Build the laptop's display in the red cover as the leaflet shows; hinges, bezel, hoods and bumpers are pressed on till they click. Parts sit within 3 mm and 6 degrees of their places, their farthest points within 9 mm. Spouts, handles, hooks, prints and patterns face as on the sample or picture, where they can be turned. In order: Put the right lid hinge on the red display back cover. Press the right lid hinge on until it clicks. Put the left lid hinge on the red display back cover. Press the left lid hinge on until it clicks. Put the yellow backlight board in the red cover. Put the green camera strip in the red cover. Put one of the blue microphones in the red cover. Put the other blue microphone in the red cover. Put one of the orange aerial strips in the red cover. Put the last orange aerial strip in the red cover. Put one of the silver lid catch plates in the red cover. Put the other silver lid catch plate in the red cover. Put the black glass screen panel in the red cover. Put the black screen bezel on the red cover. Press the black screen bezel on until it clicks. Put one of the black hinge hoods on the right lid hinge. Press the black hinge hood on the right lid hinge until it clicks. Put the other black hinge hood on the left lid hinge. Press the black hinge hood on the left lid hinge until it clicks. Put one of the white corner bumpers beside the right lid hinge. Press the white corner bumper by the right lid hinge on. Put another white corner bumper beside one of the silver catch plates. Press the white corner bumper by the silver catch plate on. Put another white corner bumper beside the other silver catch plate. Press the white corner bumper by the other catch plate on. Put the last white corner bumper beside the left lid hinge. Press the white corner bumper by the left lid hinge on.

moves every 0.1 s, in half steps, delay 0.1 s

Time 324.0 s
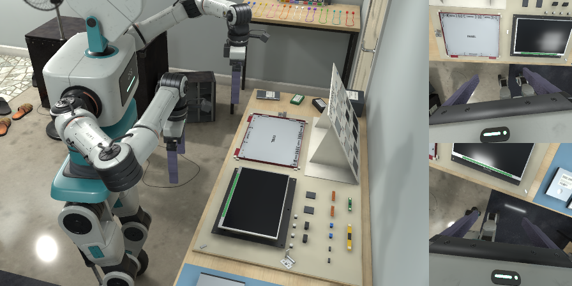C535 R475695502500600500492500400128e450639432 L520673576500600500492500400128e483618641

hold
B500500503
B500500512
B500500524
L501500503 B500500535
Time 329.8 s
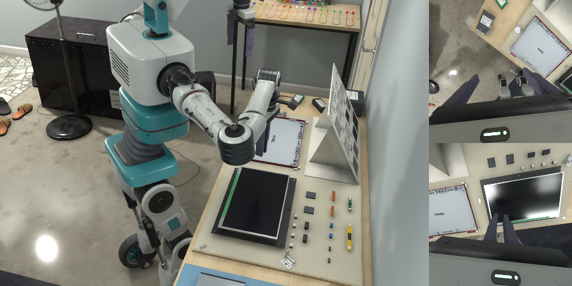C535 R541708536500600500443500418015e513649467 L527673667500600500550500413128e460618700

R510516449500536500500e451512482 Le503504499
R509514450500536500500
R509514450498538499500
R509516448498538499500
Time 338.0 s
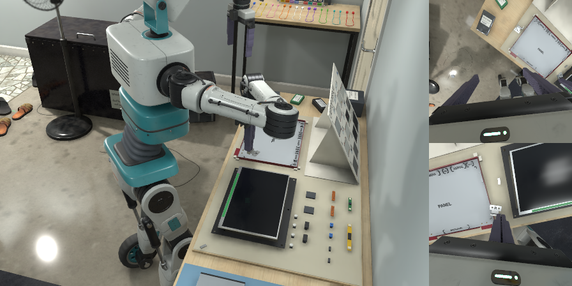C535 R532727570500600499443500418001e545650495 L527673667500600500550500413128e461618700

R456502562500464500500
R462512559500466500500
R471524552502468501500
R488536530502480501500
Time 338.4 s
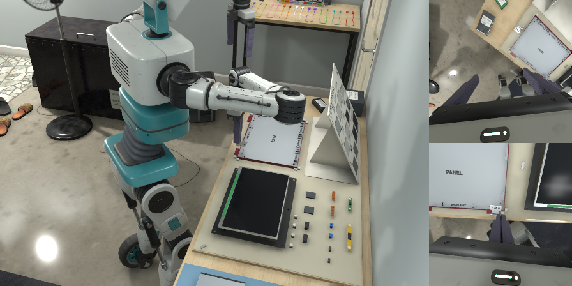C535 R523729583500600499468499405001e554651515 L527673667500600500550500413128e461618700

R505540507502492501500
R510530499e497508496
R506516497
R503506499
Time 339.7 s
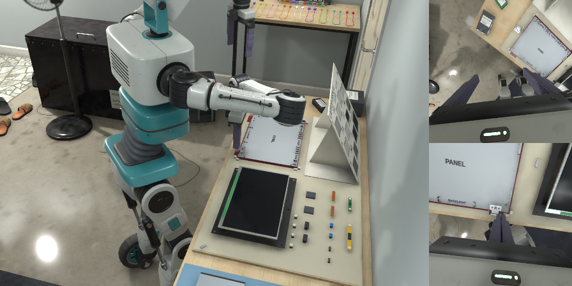C535 R524737586500600500474500403001e555654519 L527673667500600500550500413128e461618700

R499514497
R500508500
R500508500
R500510500
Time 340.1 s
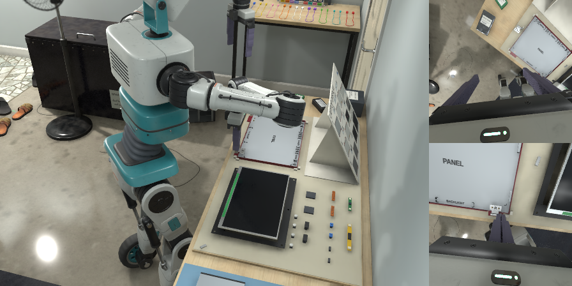C535 R523739585501600500474501404001e555656519 L527673667500600500550500413128e461618700

R500510500499500502500
hold
hold
R500504500
R500498500
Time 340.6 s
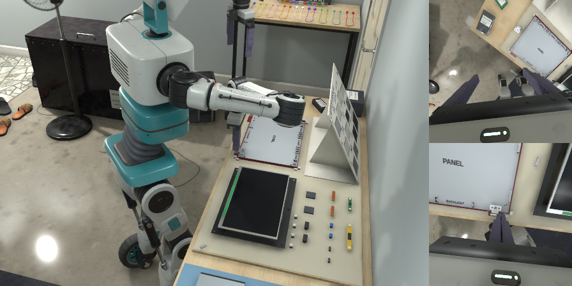C535 R523739585501600500474500404001e555656519 L527673667500600500550500413128e461618700

R502500501
R502504501
R500506500
R500510500
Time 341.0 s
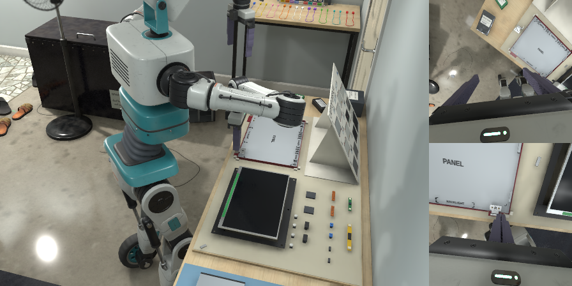C535 R524739585500600500474500404001e555656519 L527673667500600500550500413128e461618700

hold
hold
R500506500
R500500500
R498498499
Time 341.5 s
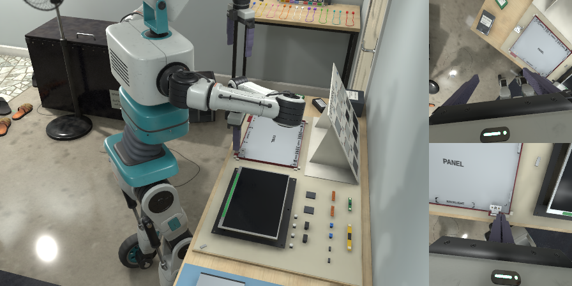C535 R524739585501600500474500404001e555656519 L527673667500600500550500413128e461618700

R497498498
R496502500
R500506500
R500508500
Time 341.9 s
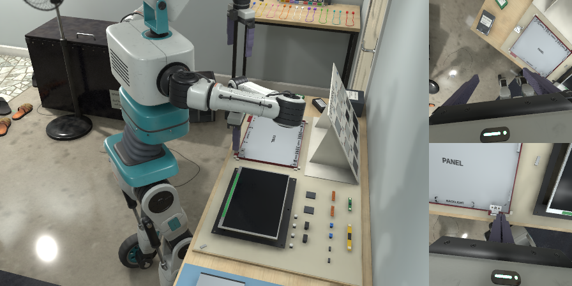C535 R523739585500600500474500404001e555656519 L527673667500600500550500413128e461618700

R500510500
hold
hold
R500504500
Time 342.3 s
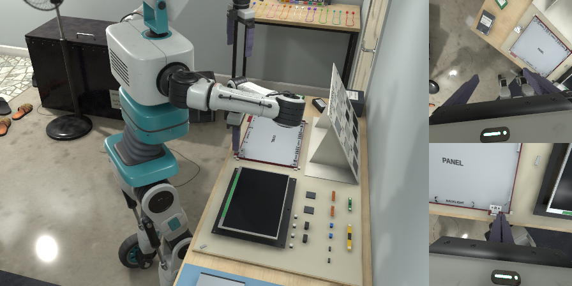C535 R523739585501600500473500404001e555656519 L527673667500600500550500413128e461618700

R500500500
R503498499
R504498497
R501502498
R500506500
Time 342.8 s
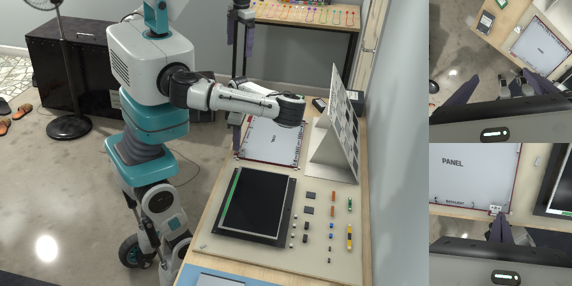C535 R524738585500600500474500404001e555656518 L527673667500600500550500413128e461618700

R500508500
R500510500
hold
hold
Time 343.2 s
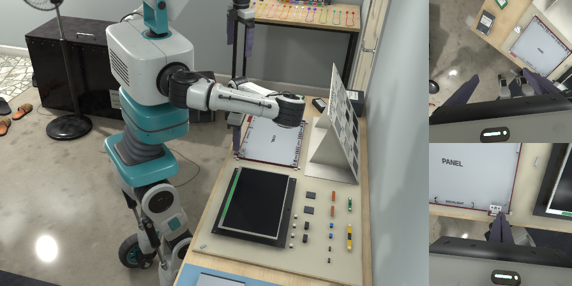C535 R523739585501600500474500404001e555656518 L527673667500600500550500413128e461618700

R500504500
R500500500
R501498503
R500498504
R498500503
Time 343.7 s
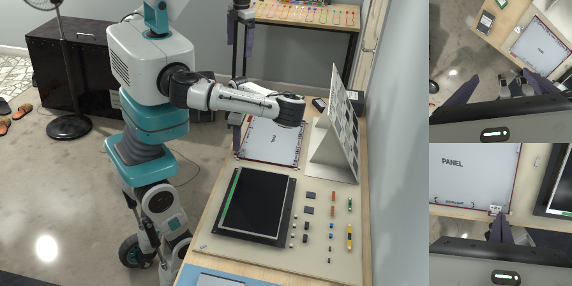C535 R524739585500600500474500404001e555656518 L527673667500600500550500413128e461618700

R499506502
R500508500
R500508500
hold
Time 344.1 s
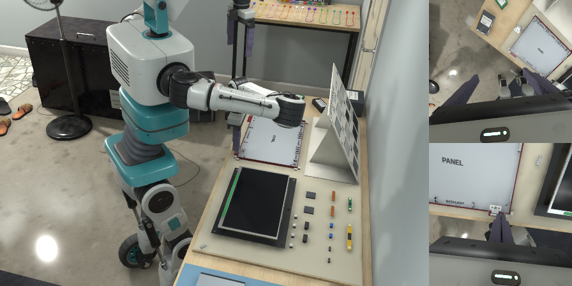C535 R523739586500600500474500404001e555656519 L527673667500600500550500413128e461618700

hold
R500504500500500500526
hold
hold
hold
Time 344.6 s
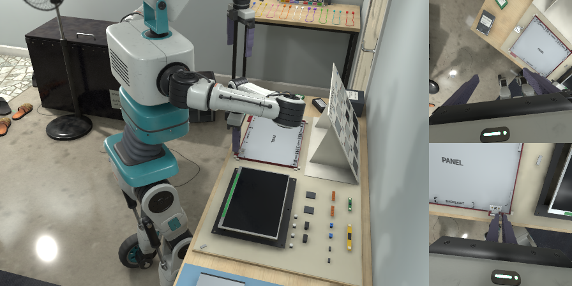C535 R523740586500600500474500404020e555657519 L527673667500600500550500413128e461618700

hold
hold
R503500499
R517502498
R530502500
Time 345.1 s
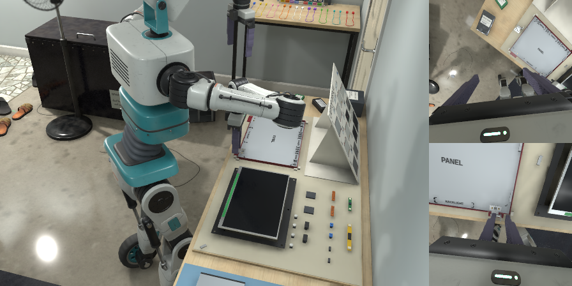C535 R524740585500600500474500404027e555657519 L527673667500600500550500413128e461618700

R530506508
R524510514
R515514513
R508518511
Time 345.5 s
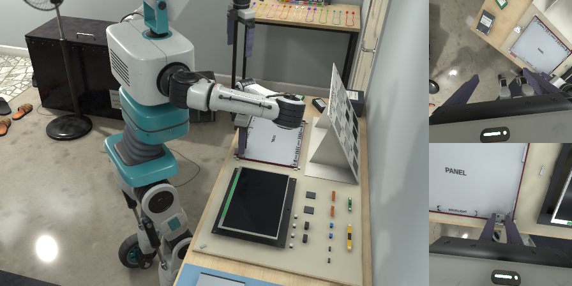C535 R530742587500600500474500404027e555657518 L527673667500600500550500413128e461618700

R502518505
R499518502
R500524500
R500528500
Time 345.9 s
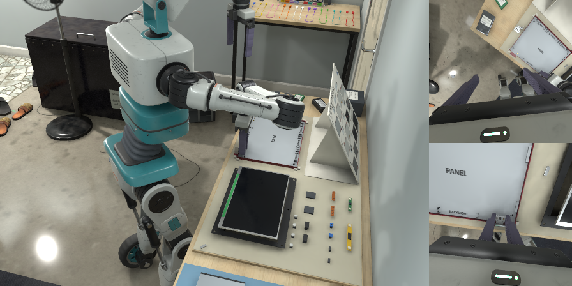C535 R531744588501600500474500404027e555658520 L527673667500600500550500413128e461618700

R500528500
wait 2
R500510500e501498503
R500490500
R501456503
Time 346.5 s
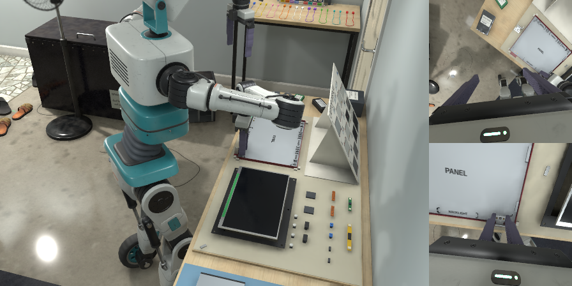C535 R530744588500600500474500404027e555658520 L527673667500600500550500413128e461618700

R506426506500500500489
R532434520500502500500
R563458540500504500500
R581482552500504500500
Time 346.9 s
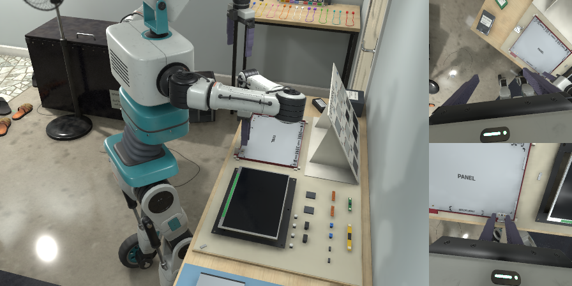C535 R534732591500600500473500404026e555652520 L527673667500600500550500413128e461618700

R585496557500504500500
R588500556500504500500e507494552
R588500556501504498500
R590500557501504498500
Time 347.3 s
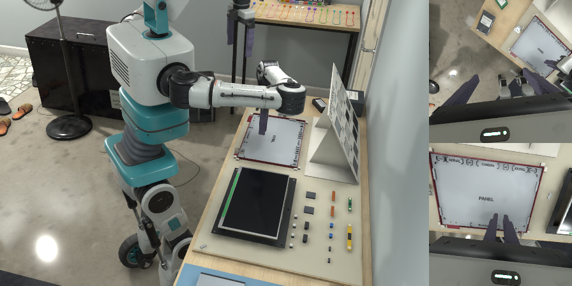C535 R552730603499600499470499405016e557650529 L527673667500600500550500413128e461618700

R588502556501504498500
R588502556501504498500
R588500556501504498500
R584500554501504498500
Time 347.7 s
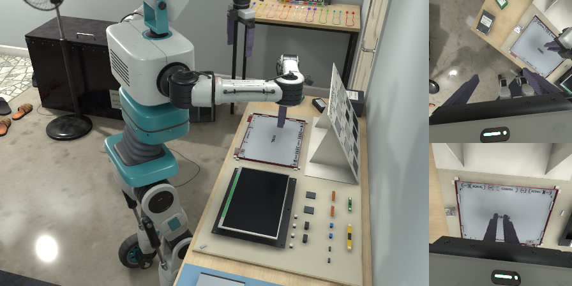C535 R571730615499600500467499406016e557652543 L527673667500600500550500413128e461618700

R577502550501504498500
R561502539500504496500
R541502525500502496500
R520500513
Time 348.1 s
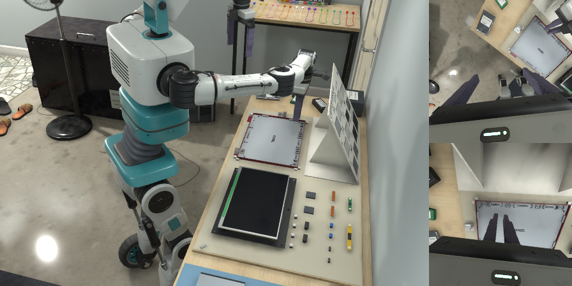C535 R588730626499600500464499407016e553653560 L527673667500600500550500413128e461618700

R507500504
hold
hold
B499500501
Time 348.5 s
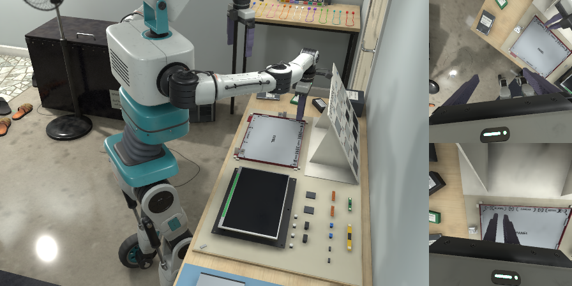C535 R590730628500600500464500407016e552654564 L527673667500600500550500413128e461618700

B499500511
B500500529
R498500503 L498500503 B501500544
R497502505 B500500551
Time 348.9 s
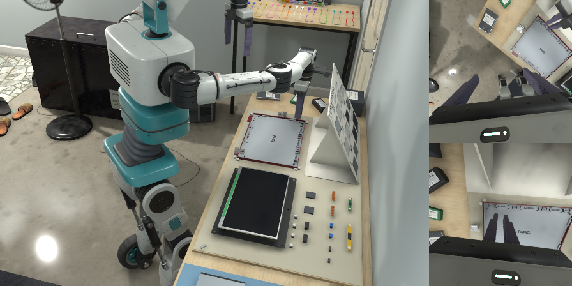C535 R588730633500600500467500405016e553654568 L524673670499600500553500415128e456618700

B500500547
B500500533
B500500514
R504500497 L504500497
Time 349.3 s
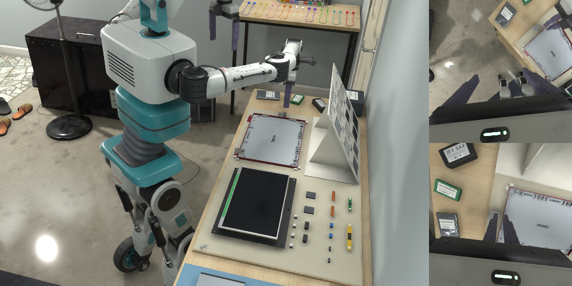C535 R579730654500600500481500402016e553654584 L510673682500600500564500423128e439618702

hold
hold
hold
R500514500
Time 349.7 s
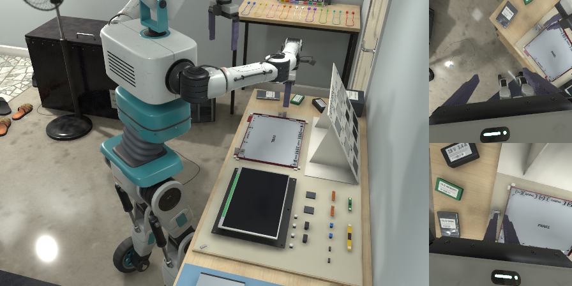C535 R580730654500600500481500402016e554654584 L511673681500600500564500423128e439618702

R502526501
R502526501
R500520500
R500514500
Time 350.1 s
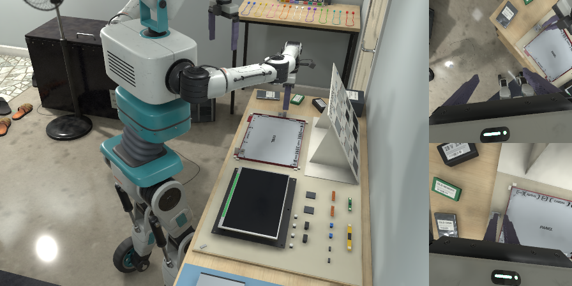C535 R580734654500600500481500402016e553656585 L511673681500600500564500423128e439618702

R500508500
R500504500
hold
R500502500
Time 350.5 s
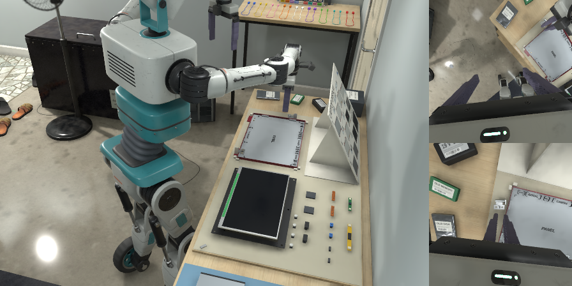C535 R580736654500600500481500402016e553657585 L511673681500600500564500423128e439618702

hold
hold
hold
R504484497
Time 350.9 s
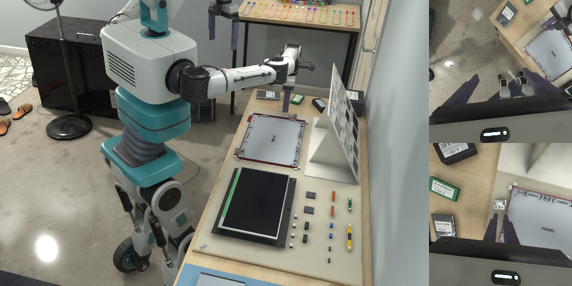C535 R580736654500600500481500402016e553657585 L511673681500600500564500423128e439618702

R513470493500496500500
R535478483500488500500
R550496476500482500500
R543512481500486500500
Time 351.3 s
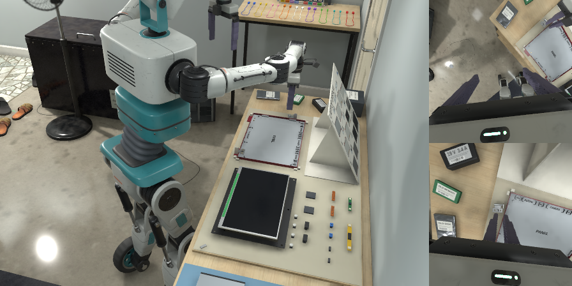C535 R585732652500600500487500401016e553655584 L510673681500600500564500423128e439618702

R525520491500494500500
R512516500
R504510500500500500500
R503506499
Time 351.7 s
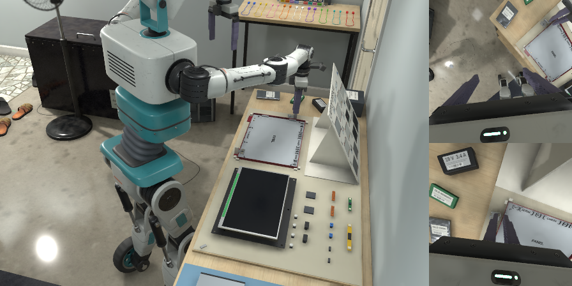C535 R590735650500600500492500400016e552657586 L510673682500600500564500424128e439618702

R502504501
hold
hold
R500500500
hold
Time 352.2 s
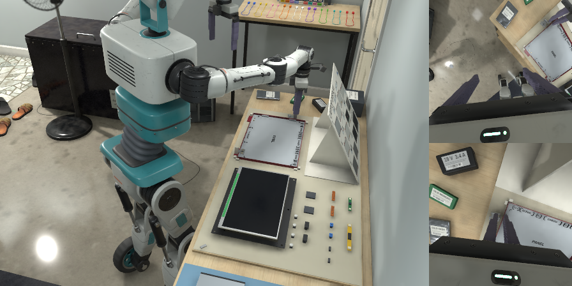C535 R590736650500600500492500400016e552658586 L511673682500600500564500423128e439618702

R500502500
R500512500500498500500
R502522501500496500500
R502522501
R500518500
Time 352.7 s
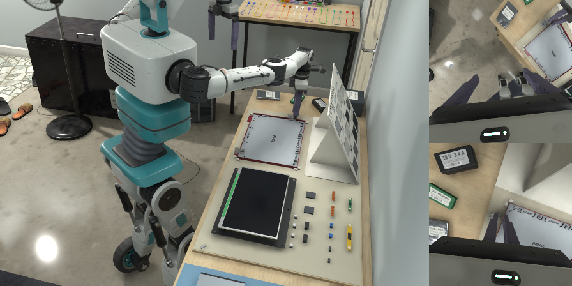C535 R591738650500600500493500400016e551659587 L511673681500600500564500423128e439618702

R500512500
R500504500
hold
hold
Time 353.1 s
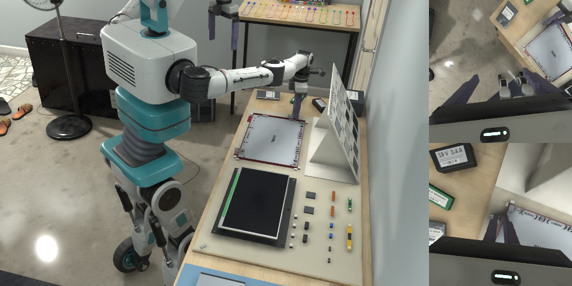C535 R591741650500600500493500400016e550661588 L511673681500600500564500423128e439618702

hold
R500500500500500500484
hold
hold
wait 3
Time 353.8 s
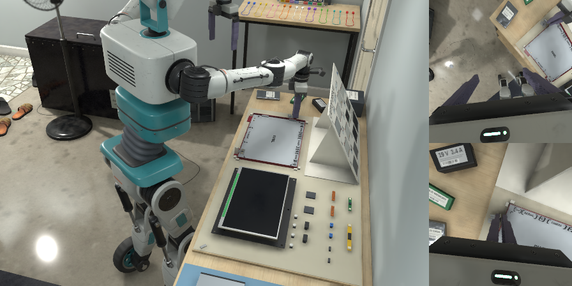C535 R591741650500600500493500400002e550661588 L511673681500600500564500423128e439618702

hold
hold
R500480500
R500458500
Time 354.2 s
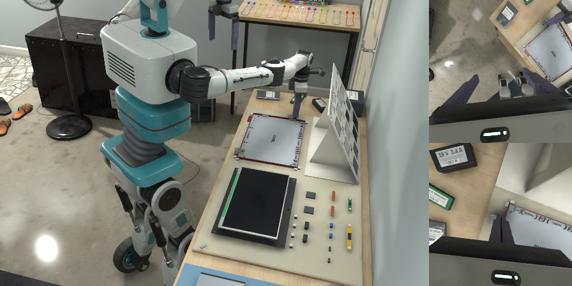C535 R590741650500600500493500400001e550661588 L511673682500600500564500423128e439618702

R497438501500508500500
R493434501500516500500
R487456499500526500500
R484486500500534500500
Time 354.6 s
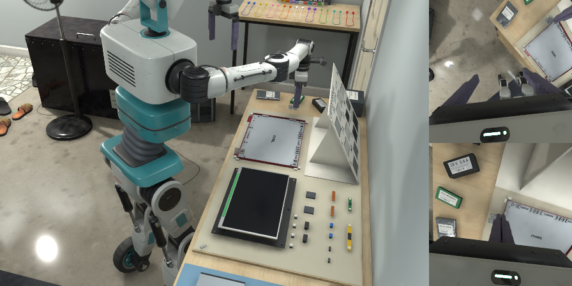C535 R590728650500600500485500401001e553654585 L511673681500600500564500423128e439618702

R484500500499536502500
R484500500499536502500
R481500501500536500500
R481500501500538500500
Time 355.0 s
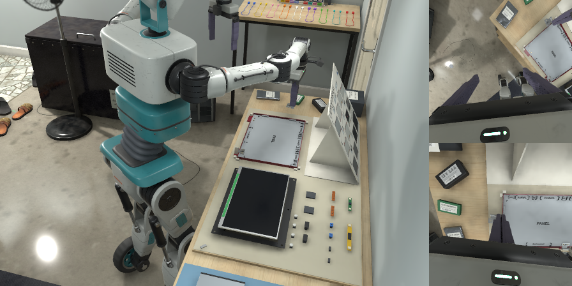C535 R586727650500600500458500409001e554653583 L511673682500600500564500423128e439618702

R483500502500538500500
R484500500500536500500
R484500500502536501500
R483500502502538501500
